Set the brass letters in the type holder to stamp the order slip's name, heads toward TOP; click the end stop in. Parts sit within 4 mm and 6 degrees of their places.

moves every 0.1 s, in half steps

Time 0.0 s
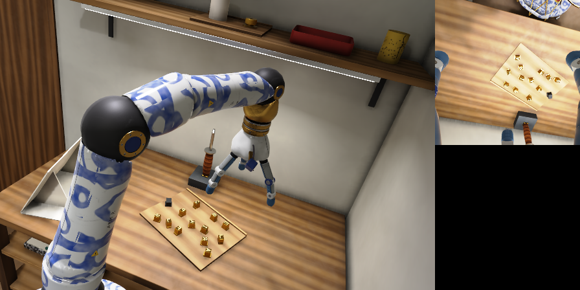C529 R536612409500600500419500559142t500418647i571541647m429541647e475556355

hold
R500494500
R500482500e500484500
R500468500e500466500
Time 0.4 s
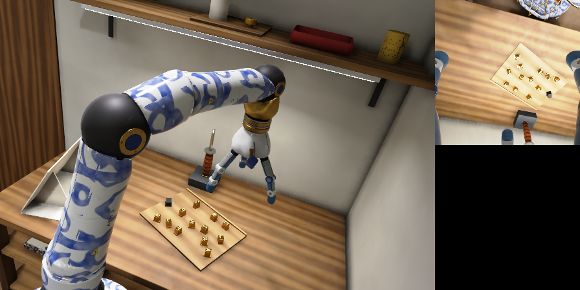C529 R536610409500600500419500559142t500418647i571541647m429541647e475555355

R500454500e500456500
R500448500e500456500
R500450500e500456500
R500454500e500456500
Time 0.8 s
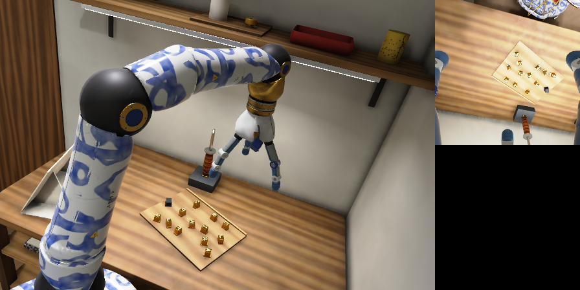C529 R536599409500600500419500559142t500418647i571541647m429541647e476546355

R500454500e500456500
R500458500e500458500
R500460500e500458500
R500462500e500458500
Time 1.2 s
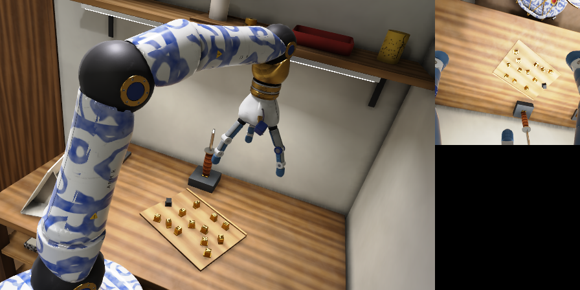C529 R536590409500600500419500559142t500418647i571541647m429541647e476537355

R500470500e500458500
R500484500e499472499
hold
hold
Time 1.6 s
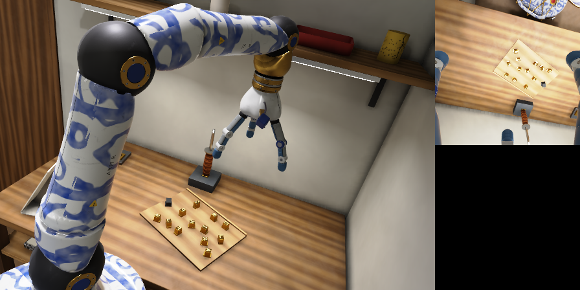C529 R536588409500600500419500559142t500418647i571541647m429541647e475531355

hold
hold
hold
B500503500
B499508500
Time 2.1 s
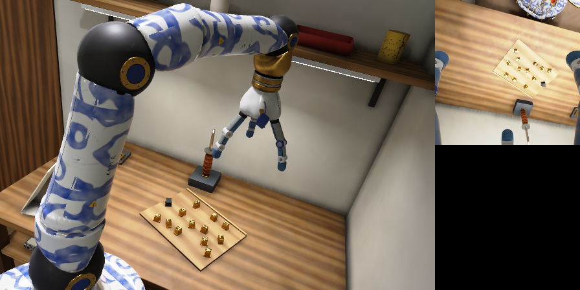C529 R536588409500600500419500559142t500418647i571541647m429541647e475531355

R499498501 B498515500
B498522500
B498528500
B497534500
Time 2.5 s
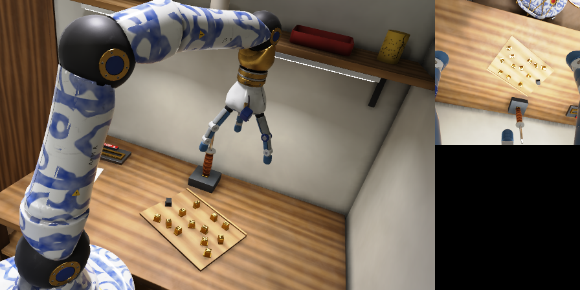C529 R527588415500600500419500559142t500418647i571541647m429541647e468531360

B496540500
B495544500
B495548500
B495550500
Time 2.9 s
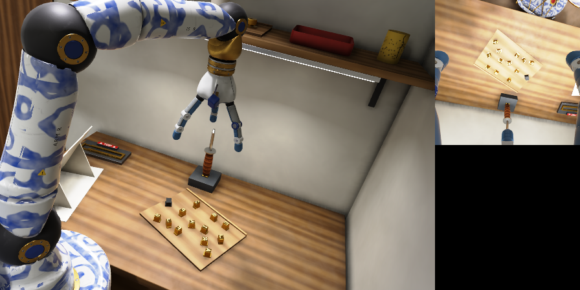C529 R510587424500600500419500559142t500418647i571541647m429541647e452531369

B496551500
B495553499
B495553499
B495550500
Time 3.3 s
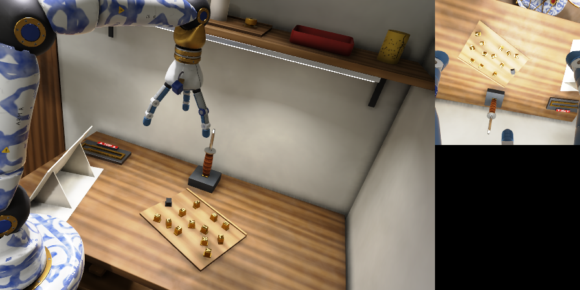C529 R492587435500600500419500559142t500418647i571541647m429541647e433531380

B496547500
B496544500
B496540500
B496535500
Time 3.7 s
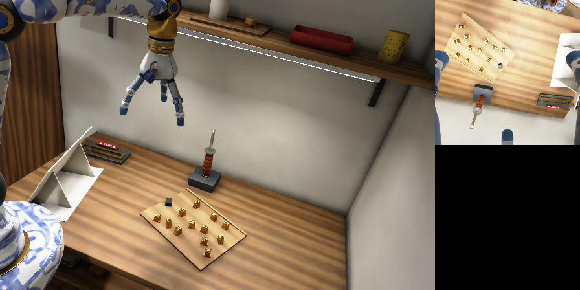C529 R476587444500600500419500559142t500418647i571541647m429541647e418531389

B497529500
B498522500
B499515500
B499508500
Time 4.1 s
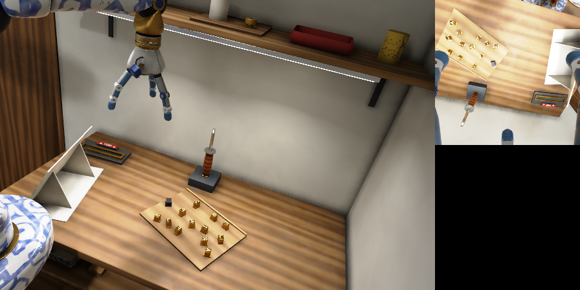C529 R469587448500600500419500559142t500418647i571541647m429541647e409531394

hold
hold
hold
hold
hold
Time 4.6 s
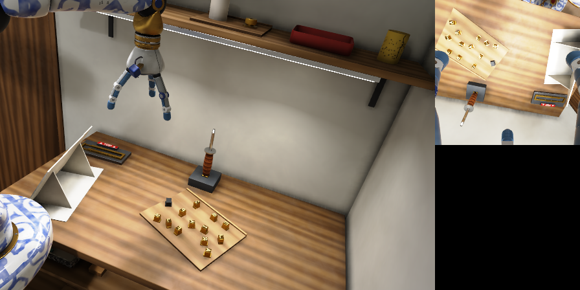C529 R469587448500600500419500559142t500418647i571541647m429541647e408531394

R499500501
R493502507501508501500t500506500i495497500m505497500
R482506516504518502500t500512500i490494500m510494500
R466512531507534505500t500511500i490494500m510494500
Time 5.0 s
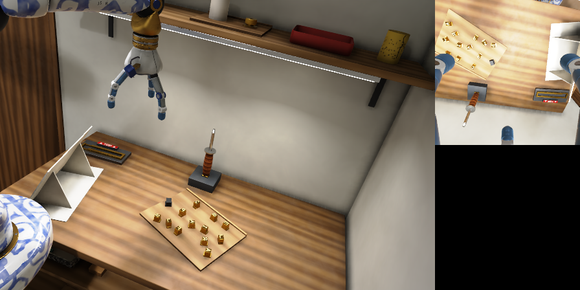C529 R467588450499600502425498566129t500427647i563536647m437536647e408531394

R447516546510550508500i498499500m502499500
R429522562512568510500t500506502i489494502m511494502
R419526571514580512500t500496500i499500500m501500500
R414528578513584518500t500499499i498499499m502499499
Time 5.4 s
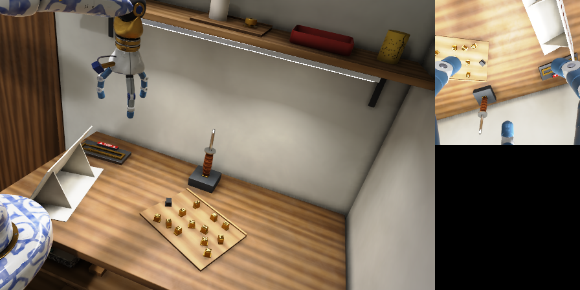C529 R452593464495599511466488593118t500430648i557533648m443533648e404530393

R411528581515584522500t500501499i503501499m497501499
R412530578513584523500t500515501i482490501m518490501
R412528578512584527500t500502500i500500499m500500499
R412528578510584529500
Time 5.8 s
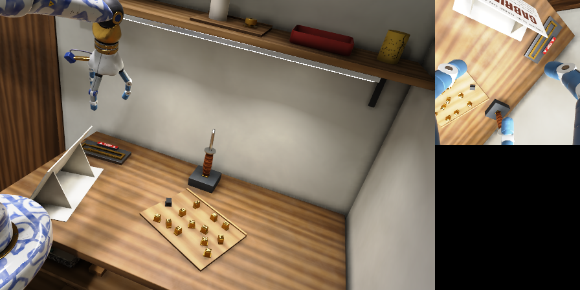C529 R433599481489596524529480594105t500437648i551530648m449530648e401530394

R413530580510584532500
R412530578510582534500
R410530580508580539500i502501500m498501500
R411528581507578540500
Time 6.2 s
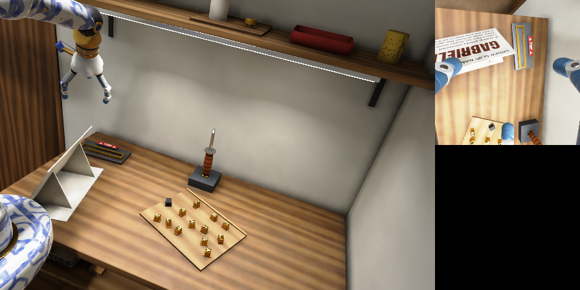C529 R414606497484592536579490560118t500433647i558533646m442534646e401530398

R416528577505576541500
R423524567504568540500
R437520555503554533500
R456514540503538524500
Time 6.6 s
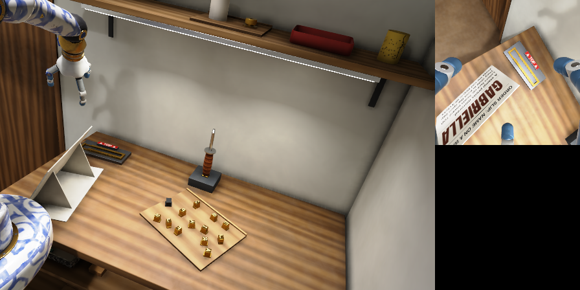C529 R399611511480587545597513519118t500433647i558534647m442534647e400532404

R473508527502524514500
R490504512503510506500
hold
R500500500501500501500
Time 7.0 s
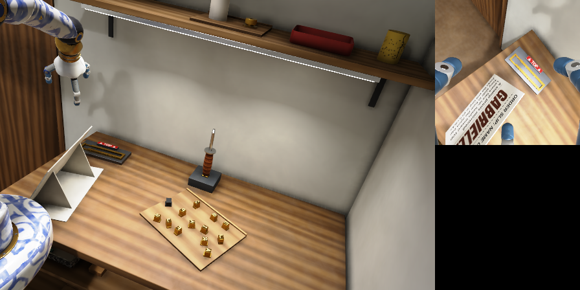C529 R397611513479585548598517512118t500433647i558534647m442534647e400533406

hold
hold
B500501500
B500507500
B500516500
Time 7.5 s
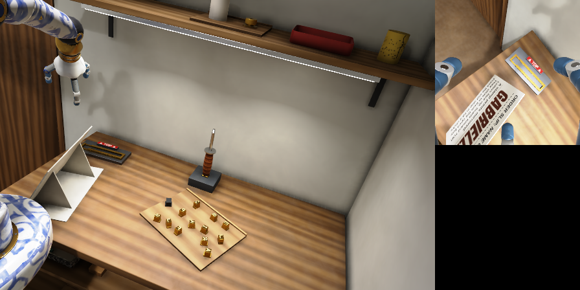C529 R397611513479585548598518512118t500433647i558534647m442534647e399533407

B500522500
B500520500
hold
R504498496
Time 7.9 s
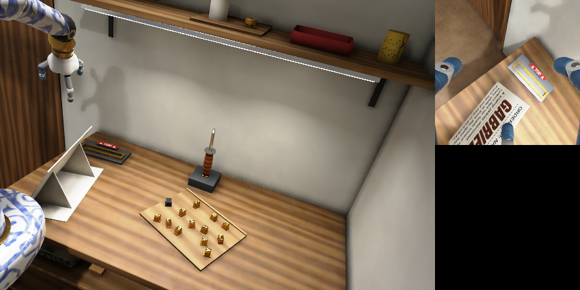C529 R390612518479585548598517512118t500433647i558534647m442534647e393533411

hold
hold
hold
hold
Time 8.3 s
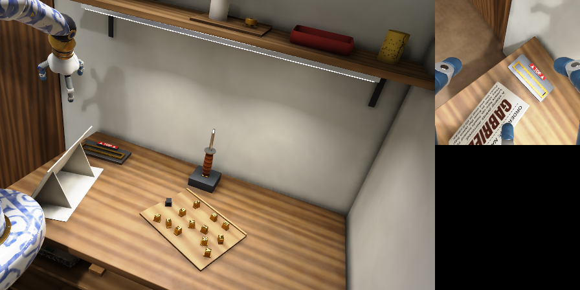C529 R390611518479585548598517512118t500433647i558534647m442534647e393533411

hold
hold
R507506496499494499500t500504500i497499500m503498500
R517512489499488499500t500509500i493496500m507496500
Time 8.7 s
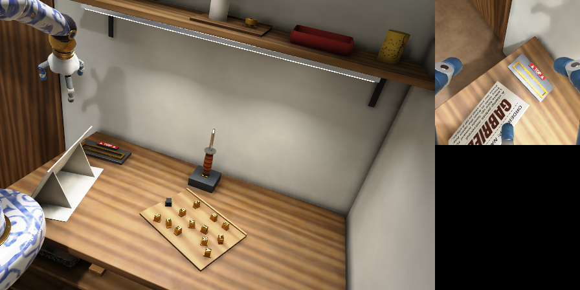C529 R391612517479585547598517514117t500434647i558533647m442533647e394533411

R535524479496478498500t500512500i489494500m511494500
R552538468492466497500i490494500m511494500
R570552461490454492500t500505500i490494500m511494500
R578560455489446491500t500503500i490494500m510494500
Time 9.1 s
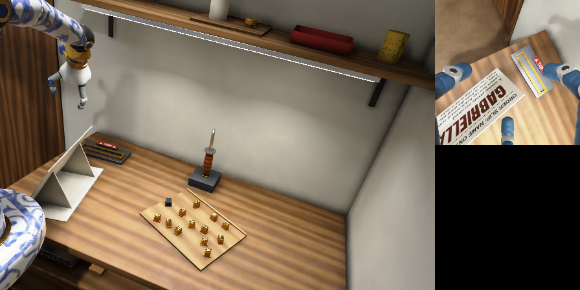C529 R401619511471588538592515535090t500445647i546527647m455526647e399534414

R583562451489442491500t500505500i490494500m510494500
R584564450489442488500t500507500i490494500m510494500
R582564450491442487500t500508500i490494500m510494500
R583564448494440487500t500511500i490494500m510494500
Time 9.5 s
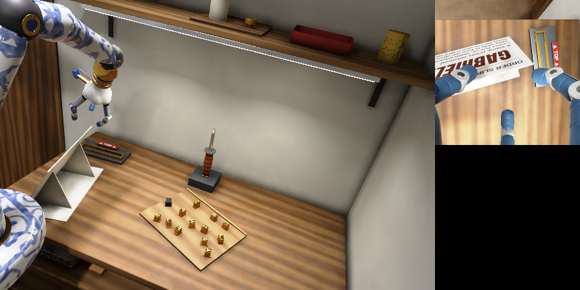C529 R418633500466592518571512569067t500453647i534519647m467519647e410540421

R583562448495442486500t500512500i490494500m510494500
R583564448495442486500t500513500i489494500m510494500
R579562450496442484500t500513500i495498500m504497500
R582564450498442483500t500513500i495497500m505497500
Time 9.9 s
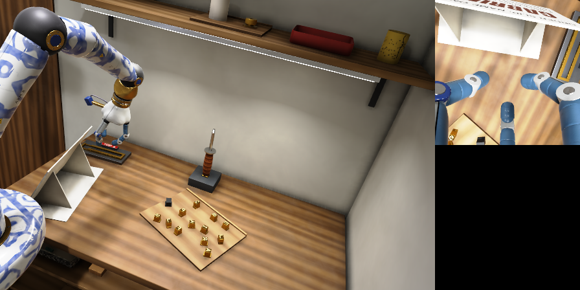C529 R435646489471596502538509592039t500469647i523513647m478513647e420546425

R583564448501442483500t500505498i494496498m507496498
R583564448502442485500t500513494i480488491m520489491
R580562448502442485500t500504499i496498499m504498499
R580564448505442485500t500510497i492496496m508496496
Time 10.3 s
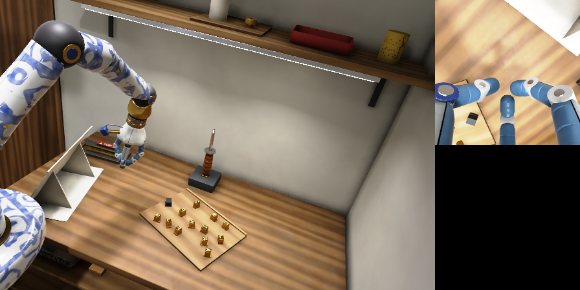C529 R452660478481598494497506600011t500481643i510506642m490506642e428551426

R582564447508442485500t500494503i509505504m491505504
R582562447509442486500t500495503i508505504m491505504
R582562447509442486500m491505504
R579560450510444488500t500499501
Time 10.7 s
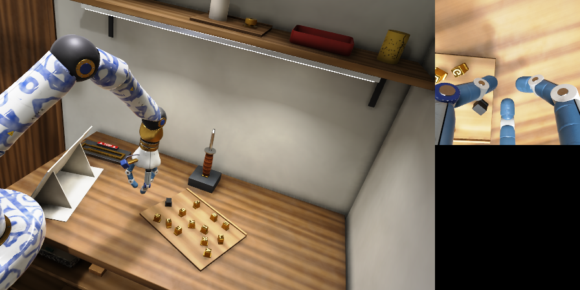C529 R470673467492600494457502590027t500477647i518511646m482511646e437556422

R571554454510450488500
R560544462510458491500
R539530475507472493500i501500500
R526518484504482496500
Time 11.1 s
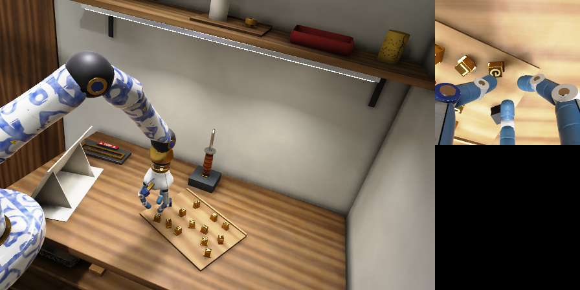C529 R482683459499600499432500573029t500477647i519511647m481511647e446561417

R510508493
R504502499
hold
hold
R504504496500502500500
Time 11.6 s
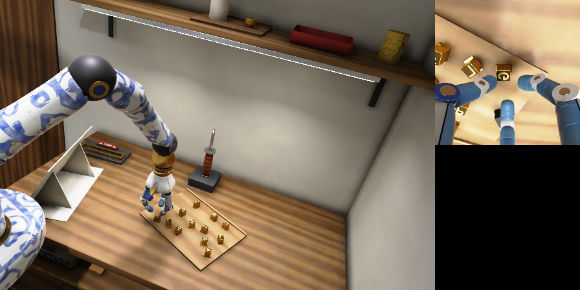C529 R484684458500600500429500571029t500477647i520511647m481511647e447562416

R509510492500504500500
R507516493
R503520497
R500518500
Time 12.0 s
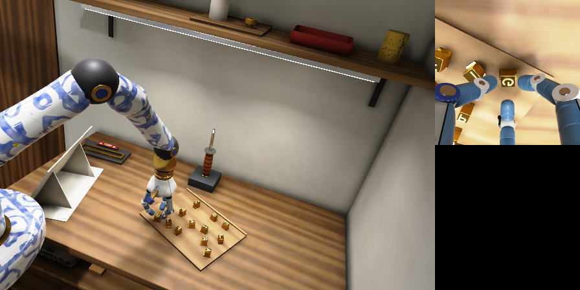C529 R485687457499600500431500572029t500477647i520511647m481511647e448564416

R500512500t500503500i497498500m502499500
R500508500t500506500i495497500m504497500
Rm504497500
Rt500506500i495497500m505497500
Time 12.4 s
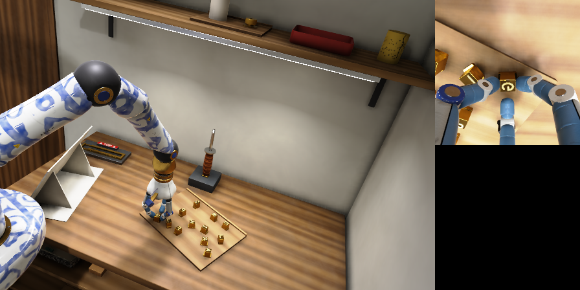C529 R485689457499600500431500572021t500482647i517509647m483509647e449565417

Rt500501500i499500500m505498500
Rt500502499i498499499m503499500
Rt500505498i494496497m503498498
hold
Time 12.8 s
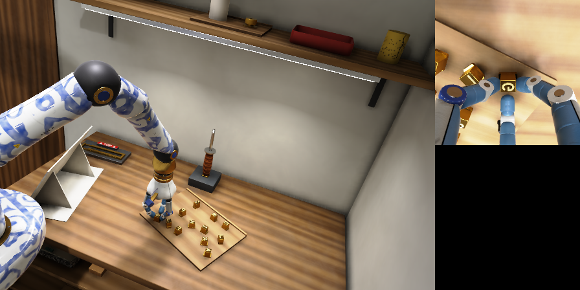C529 R485689457500600500431500572017t500483647i515510647m488507646e449565417

R499492499i494495497m502498498
R499480499
R500470500
R500466506
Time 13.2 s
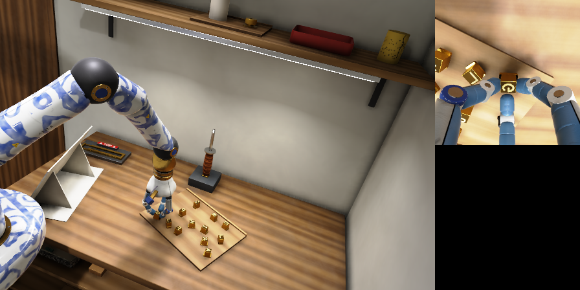C529 R485686457500600500431500572014t500484647i514510647m489506645e448563416

R496468522500494500500
R490474545500486500500
R482478576500476500500i496494498
R474482599500468500500
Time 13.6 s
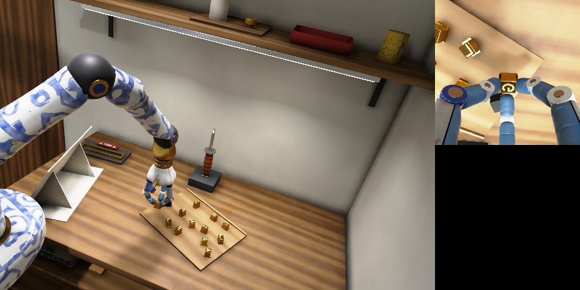C529 R483680466500600500424500565014t500484647i514510647m490505645e445562419

R465488616500462500500
R456496621500458500500
R449500619501456499500
R442500615501456499500
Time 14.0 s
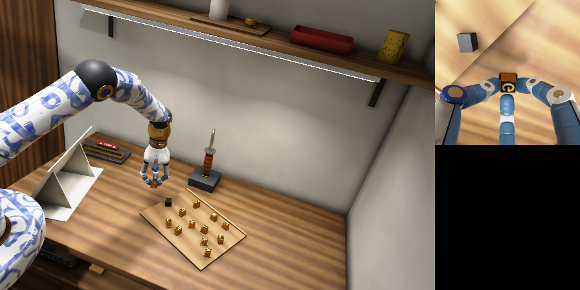C529 R474679490500600499408500540014t500484647i514510647m490505645e443570431

R436500608501456499500
R432500600501456499500
R425498596501456501500
R420498590501458501500
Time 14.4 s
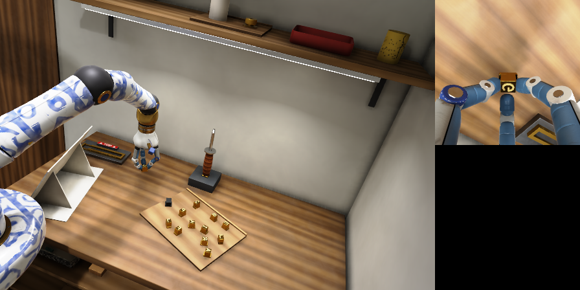C529 R460678512500600499400500509014t500484647i514510647m490505645e437579444

R413500585501456499500
R407500579501456499500
R402498571501458499500
R397498565503456500500
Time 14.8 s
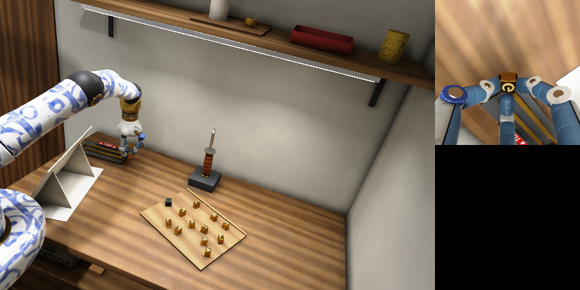C529 R441678529500600499403500478014t500484647i514510647m490505645e427586454

R391500559503456500500
R384500554500456500500
R376500548500456500500
R376500540500458500500
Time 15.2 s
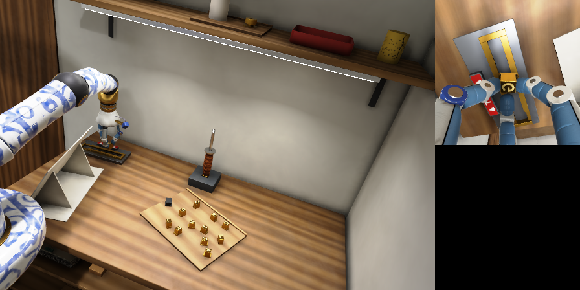C529 R417679540500600499415499448014t500484647i514510647m490505645e414592463

R388502532503464500500
R405506524503470500500
R430502515501478501500
R456500508500486500500
